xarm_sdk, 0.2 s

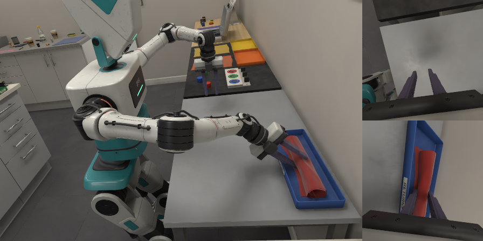R 698 -174 36, 76 -1 -65, 65 -1 76, 36. L 419 247 132, 0 0 -100, 100 -3 0, 38. Base. Camera 423 -885 672, -13 85 -51, 99 6 -15
right.set_servo_cartesian([697.9, -174.4, 35.6, 130.8, 0.0, 89.5])
right.set_gripper_position(236)
left.set_servo_cartesian([418.8, 247.2, 132.2, 180.0, 0.1, 88.3])
left.set_gripper_position(255)
base.move(0.0, 0.0, 0.0)

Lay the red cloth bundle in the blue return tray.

right.set_servo_cartesian([685.8, -174.6, 39.1, 137.8, 0.0, 89.5])
left.set_servo_cartesian([418.6, 247.3, 132.6, 179.9, 0.1, 88.3])
base.move(-0.2, 0.0, 0.0)
